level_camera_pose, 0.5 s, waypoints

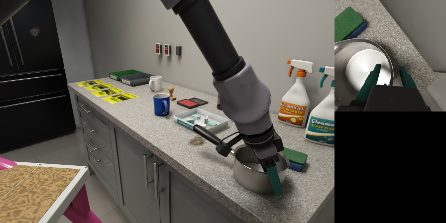R 255 355 417, 41 91 7, -1 9 -100, 44. Camera 395, -1 37 93, 100 2 0
R564589354541591507499509400044

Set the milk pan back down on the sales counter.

R556569353541591507499508400044
